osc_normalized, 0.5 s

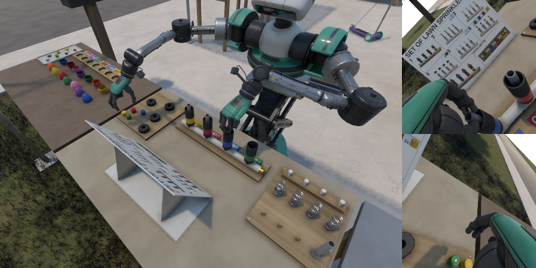R 690 -412 105, 0 -2 -100, 97 -22 0, 68, tips 15 6 124, 24 88 126, 6 89 125, -10 40 66, -21 39 60. L 531 74 147, 3 2 -100, -98 21 -3, 14, tips 15 -31 124, 24 -59 126, 6 -61 126, -10 -41 60, -21 -40 55. Base. Camera 991 375 699, -48 -48 -73, -67 74 -3

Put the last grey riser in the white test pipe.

[0.000, 0.000, 0.000, 0.000, 0.000, 0.000, -0.42, 0.000, 0.000, 0.000, 0.000, 0.000, 0.000, 0.000, 0.000, 0.000, 0.000, 0.000, 0.000, 0.000, 0.000, 0.000, 0.038, 0.164, 0.246, 0.000, 0.007, 0.074, 0.29, -0.001, 0.047, 0.000, 0.001, -0.081, 0.001, 0.000, -0.062, 0.001, 0.001, 0.012, 0.019, -0.002, 0.000, 0.016, 0.000, 0.000, 0.000]
